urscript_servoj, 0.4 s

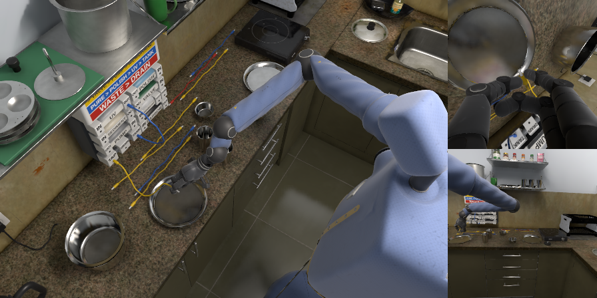R joints 68 36 -90 113 -41 -36 77, 755 54 124, 46 45 -76, 25 76 60, 0, tips 0 -11 168, 15 11 178, -15 -26 119. Torso joints 859. Base. Camera 200 567 1502, 30 -47 -83, -84 -54 0
servoj([1.1814, 0.6297, -1.5680, 1.9637, -0.7224, -0.6347, 1.3517])
rq_move(255)
set_thumb([0.000, -0.011, 0.168])
set_index([0.015, 0.011, 0.178])
set_middle([-0.015, -0.026, 0.119])
set_torso([0.859])
set_base([0.000, 0.000, 0.0000])

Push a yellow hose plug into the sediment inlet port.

servoj([1.1714, 0.5842, -1.6476, 1.9592, -0.8386, -0.6777, 1.3660])
set_thumb([0.000, -0.002, 0.163])
set_index([0.015, -0.002, 0.173])
set_base([0.000, 0.000, 0.0001])
